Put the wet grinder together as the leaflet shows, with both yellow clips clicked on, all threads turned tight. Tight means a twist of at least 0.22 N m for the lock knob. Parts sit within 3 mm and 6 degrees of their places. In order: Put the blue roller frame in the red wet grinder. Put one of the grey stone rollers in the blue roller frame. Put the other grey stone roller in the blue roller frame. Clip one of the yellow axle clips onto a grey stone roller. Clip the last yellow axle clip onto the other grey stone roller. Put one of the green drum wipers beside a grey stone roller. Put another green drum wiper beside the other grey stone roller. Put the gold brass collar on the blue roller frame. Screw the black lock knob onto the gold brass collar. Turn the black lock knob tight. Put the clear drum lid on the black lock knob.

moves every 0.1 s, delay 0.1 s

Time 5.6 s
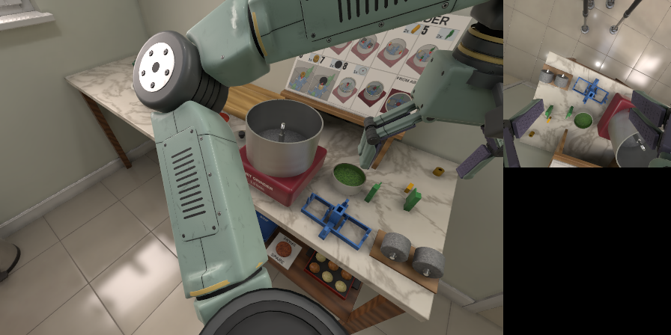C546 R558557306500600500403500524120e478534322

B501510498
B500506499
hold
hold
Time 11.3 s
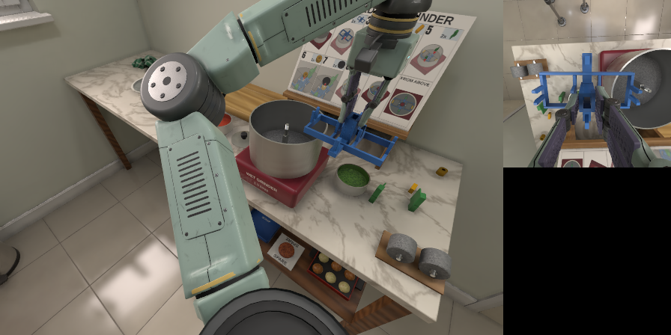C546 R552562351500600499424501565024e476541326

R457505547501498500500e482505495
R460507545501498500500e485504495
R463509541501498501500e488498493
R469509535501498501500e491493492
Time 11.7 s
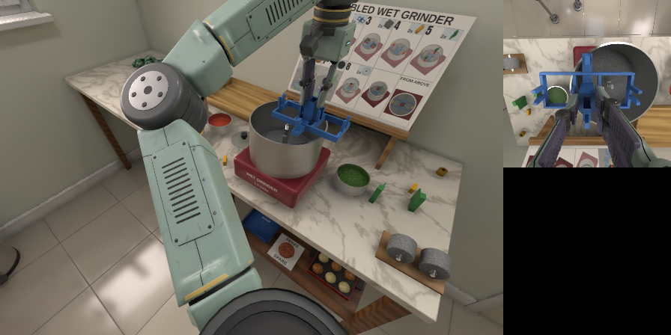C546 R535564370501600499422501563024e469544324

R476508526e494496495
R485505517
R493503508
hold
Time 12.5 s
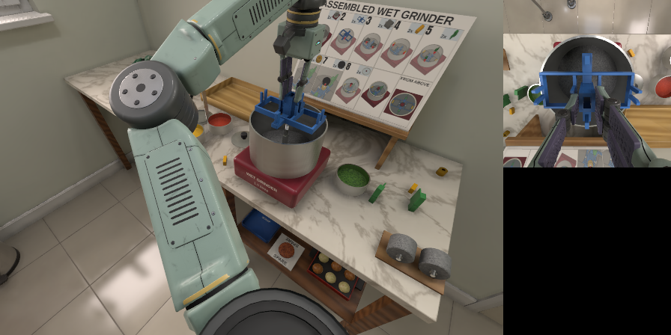C546 R526567380500600500421500562024e466543323

R501525501
R500526500
R500526499
R500527500
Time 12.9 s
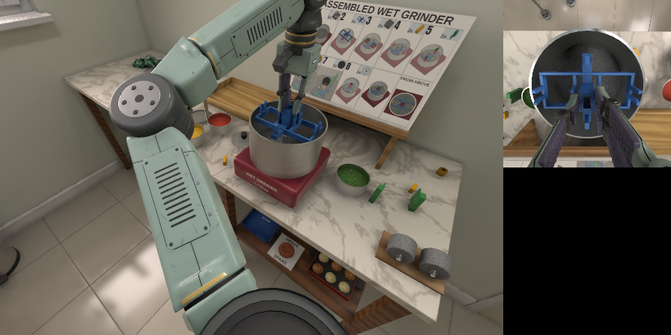C546 R526578380500600500421500562024e464547323

R500527500
R500527500
R500526500
R500526500
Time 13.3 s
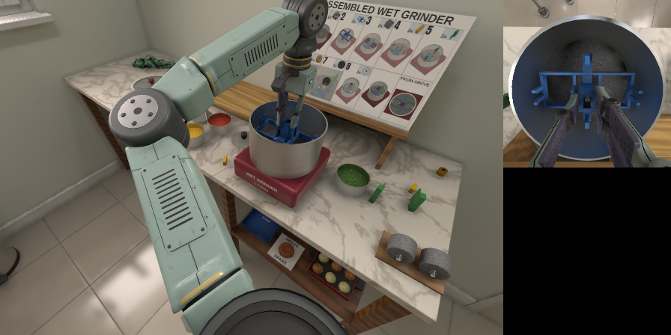C546 R526589380500600500421500562024e461553324

R500524500
R500519500
R500512500
hold
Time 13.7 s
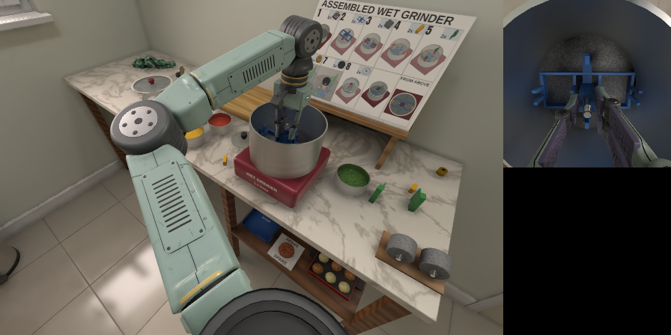C546 R526598380500600500421500562024e459558324

hold
R500500500500500500526
hold
hold
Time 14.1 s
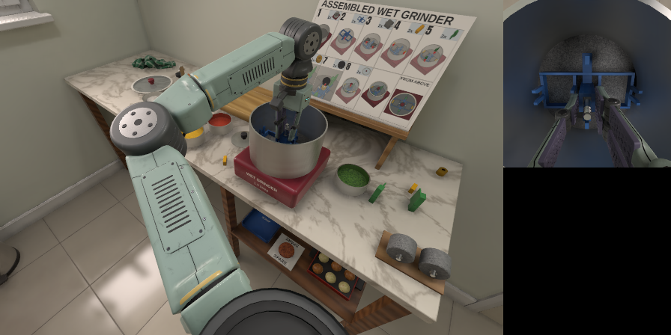C546 R526598380500600500421500562025e458559324

hold
hold
hold
R500498500
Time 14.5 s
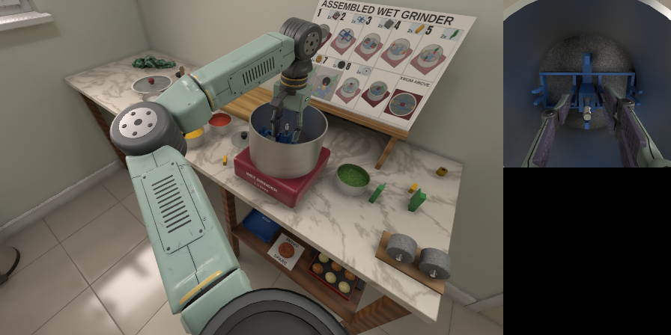C546 R526598380500600500421500562050e458559324

R500488499
R499476498
R499464493
R501459487500498500500
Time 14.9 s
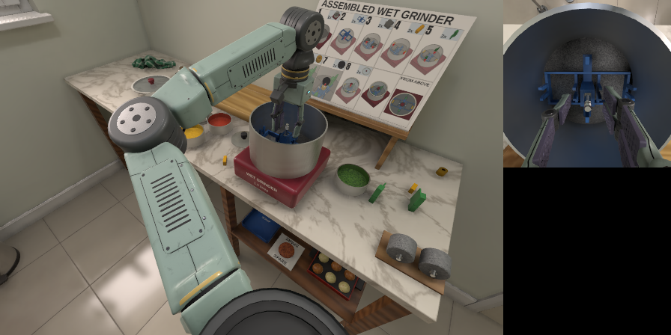C546 R526592380500600500421500562050e459557324

R512463477500490500500
R524472468500481501500
R534482462500474501500
R537490461500472500500
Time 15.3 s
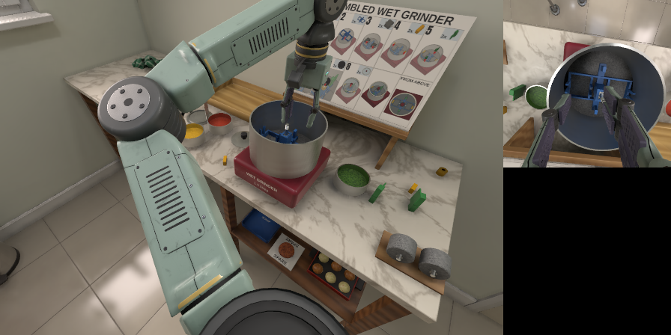C546 R532578369499600501412499547050e461548322

R540497460499471499500
R541502459499471499500e515480498
R540509460499472500500
R541517460500473500500e519494506
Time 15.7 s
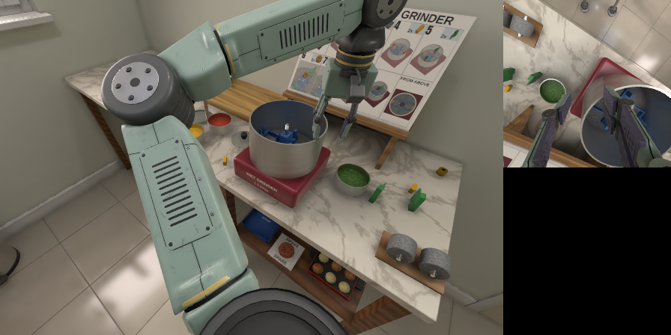C546 R548577352499600501400499507050e466540321

R541525461500473499500e522506513
R544533459499472499500e526514518
R543536459499472499500e530513518
R543538459500472499500e535517519
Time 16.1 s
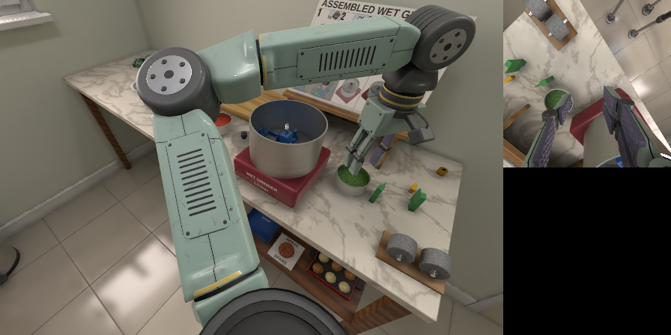C546 R566588336499600500405499469050e475540325

R543539459500471499500e539518518
R543539459500472499500e542516515
R540537461500473499500e544518513
R537535464500475499500e543517510
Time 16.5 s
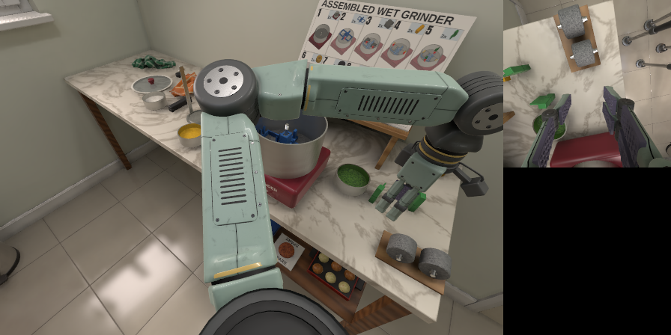C546 R583604319499600500424500435050e491546332

R529527472499482499500
R519518482500489499500
R509508492500495499500
hold
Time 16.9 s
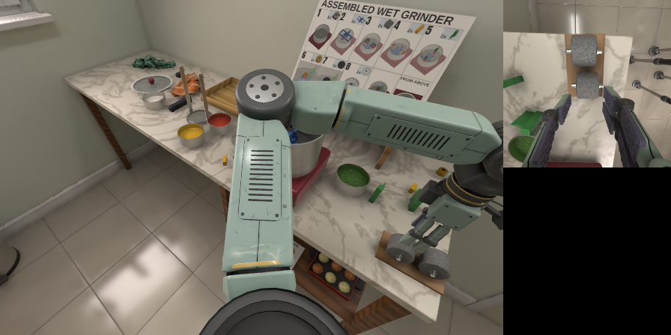C546 R593614309500600500441500419050e506550335

hold
hold
R500511499500501500512
R501521499
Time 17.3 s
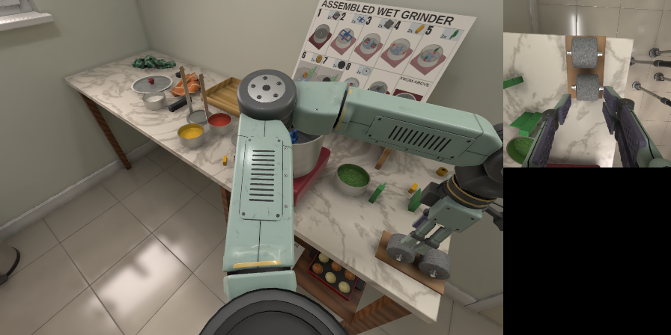C546 R594614309500600500441500419050e507551335

R500525500
R500519500
R500511500
R500504500
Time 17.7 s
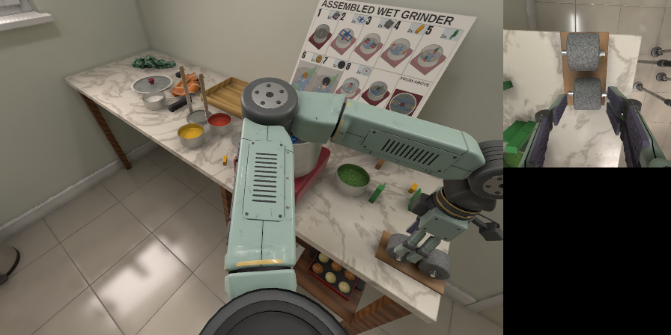C546 R594623308500600500441500419062e508554336

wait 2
R500500500500500500460
R500500500500500500460
R500500500500500500460
R500500500500500500460
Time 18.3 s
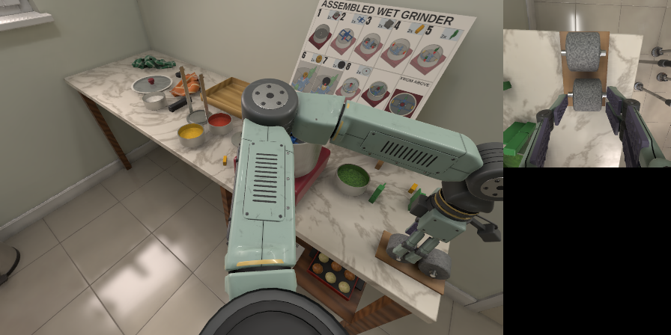C546 R594624309500600500441500419057e508555336

R500500500500500500460
R500500500500500500490
R500500500500500500490
R500500500500500500490
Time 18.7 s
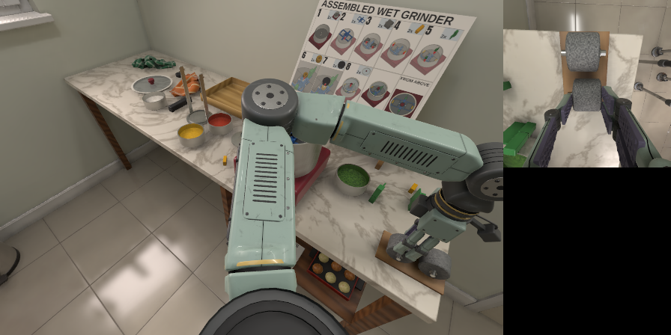C546 R594624309500600500441500419045e508555336

R499494501
R498483502
R494469506500499500500
R488458513500496500500
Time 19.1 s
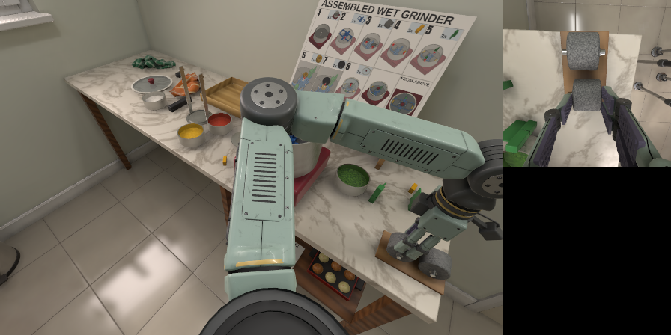C546 R593621309500600500441500419045e507554335

R479453522500490500500
R471452531500483500500
R466454535500478500500
R464454538500476500500
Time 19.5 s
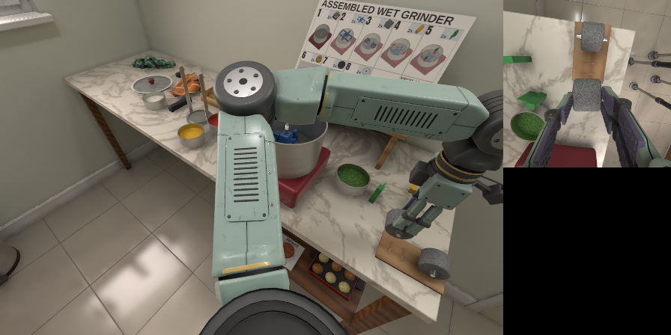C546 R587606315500600500449500414045e496546333

R464457538500477501500
R463458539500477501500
R463459538501477500500
R463459539501477500500
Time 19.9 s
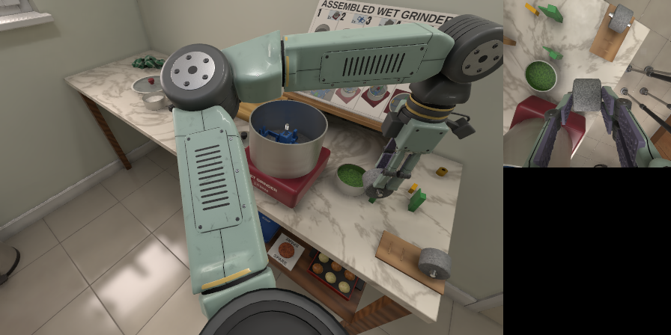C546 R570585333500600499483499401045e481538326

R462461539500477501500
R463466539500477501500
R463473540501476501500
R463481539501475500500
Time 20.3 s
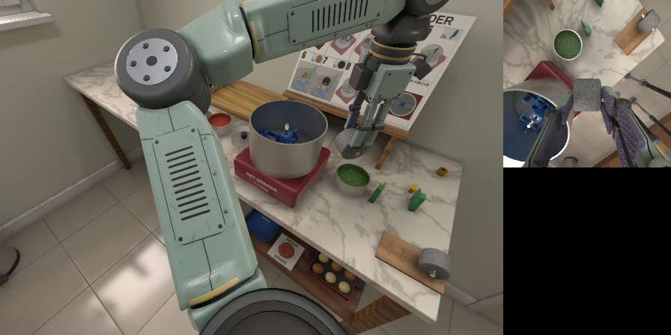C546 R555570349500600499516499401045e473532320

R462489540501475500500e489508500
R461497542500474500500e490513504
R460505544500472500500e492510502
R457510546500470501500
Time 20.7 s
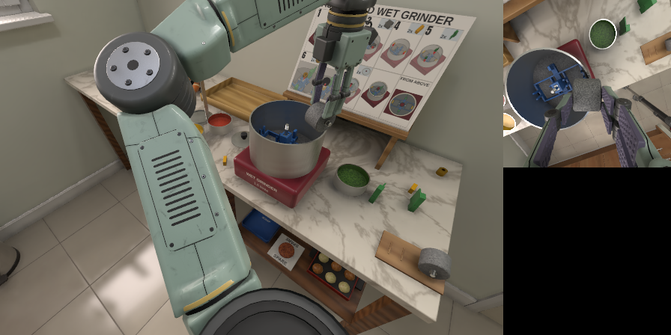C546 R539565365501600500550499413045e468534319

R460515542501474501500
R468519534501483500500
R476524525501491500500
R484525516
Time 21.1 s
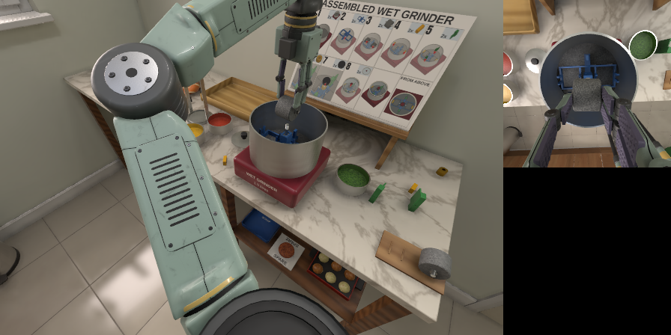C546 R523570382500600500577499436045e465537319

R489526509
R492525506
R494523504500500500500
R495520503
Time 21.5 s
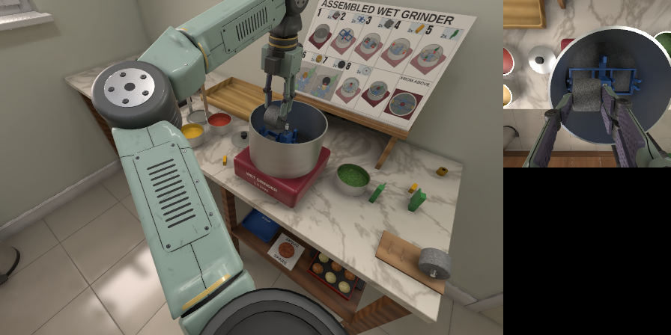C546 R518581387500600500579500438045e462542320

R496514502
R498506501
hold
hold
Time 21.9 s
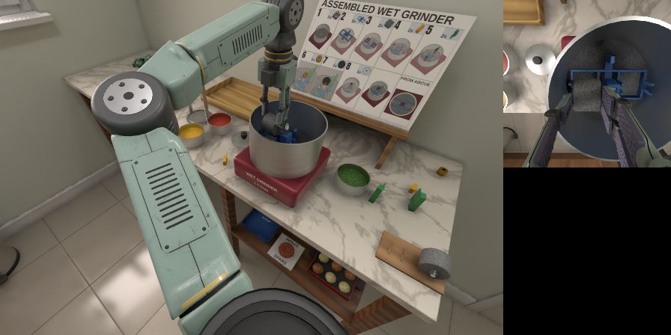C546 R516588388500600500579500438045e460545320

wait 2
R499505501
R498512503
R498515503
R499514502
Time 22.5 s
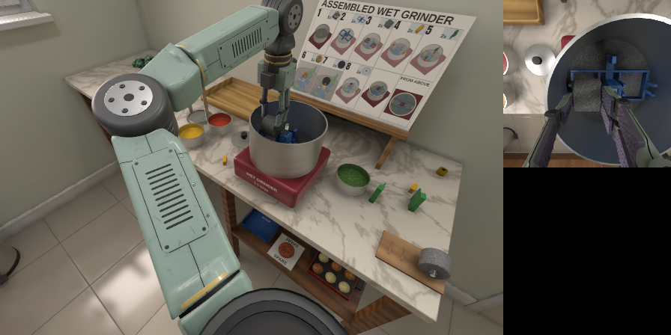C546 R516590389500600500579500438045e460547320

R499512500
R499511499
R500510499
R501510500
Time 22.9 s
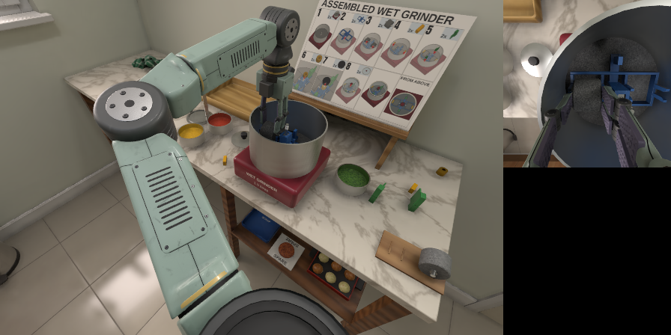C546 R515596389500600500579500438045e458549321

hold
R500502500
R500499500
hold
R500500500500500500510
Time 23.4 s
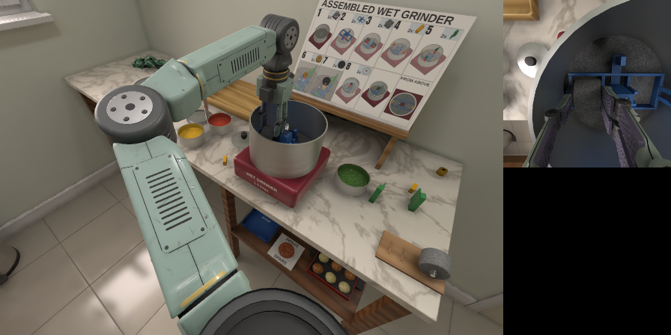C546 R515599389500600500579500438045e458551321

R500500500500500500506
hold
hold
R500499500
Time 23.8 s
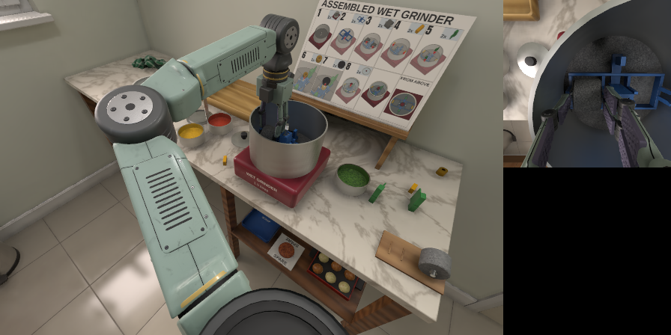C546 R515599389500600500579500438051e458551321

R501491499
R503482498
R503476497
R503474497
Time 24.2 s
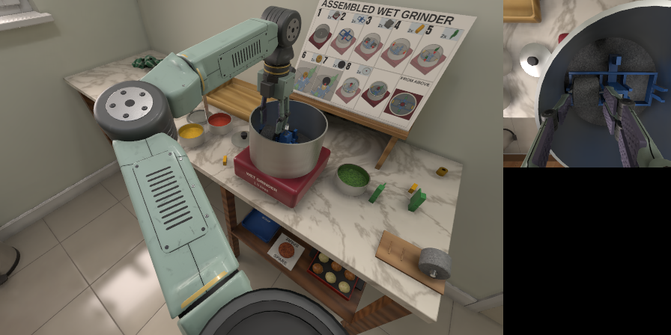C546 R516594389500600500579500438051e459549321

R506474494
R512474489500501500500
R523477479500508500500
R533479469500516500500
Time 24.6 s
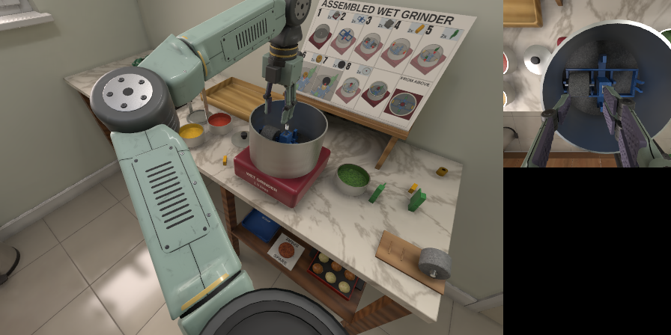C546 R520583385500600500578500437051e461544320

R540484462500521500500
R541489460500522500500
R541494460499521500500
R542496460499521500500
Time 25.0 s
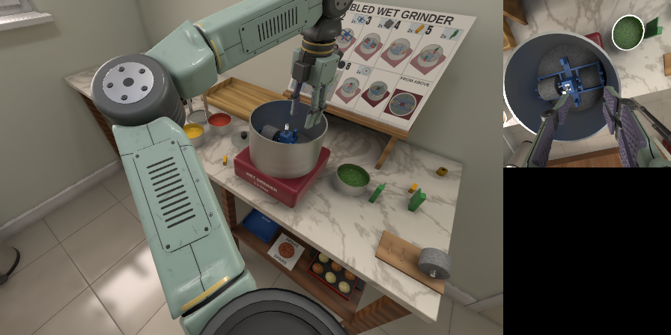C546 R536577370500600501556501417051e464540319

R540500462499520500500
R540504462500521500500
R540510462500520500500
R542516460499520499500
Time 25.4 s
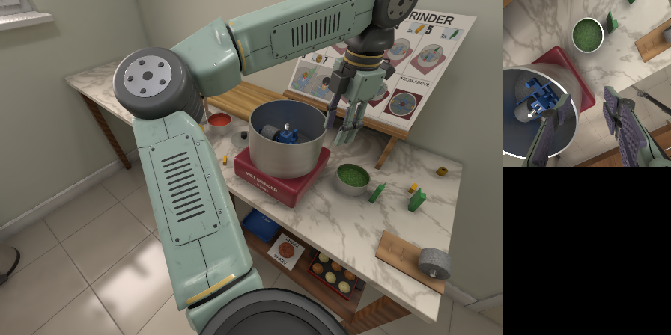C546 R553578354499600501530501404051e470538322

R544523458499520499500
R544527458499521500500
R545529457500522500500
R544529458500521499500
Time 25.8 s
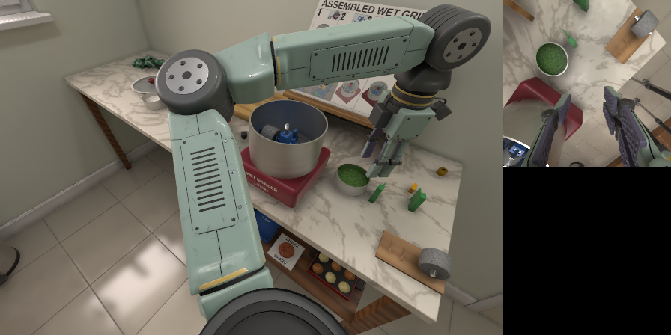C546 R568586338499600500504500400051e481541327

R544530457499521499500
R544531458499522500500
R544531458500522500500
R544531458500522499500
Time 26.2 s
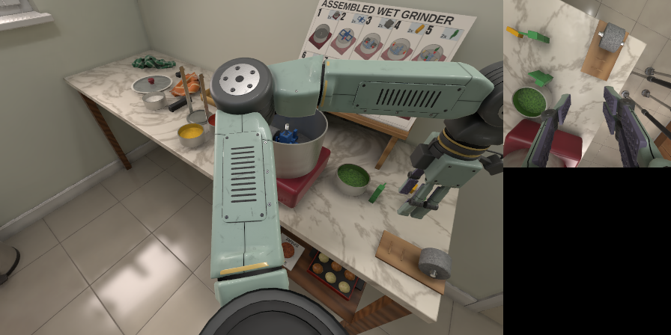C546 R589600319499600500470500405051e498545333

R541529461499520499500
R537527464499518499500
R529521472500513499500
R519513482500507499500
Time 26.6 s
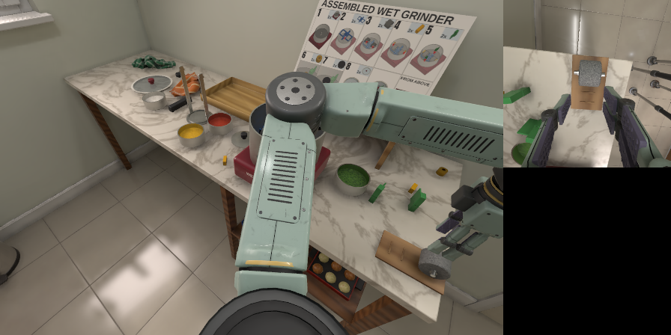C546 R605612303499600500445499417051e518551334

R509505492
hold
hold
hold
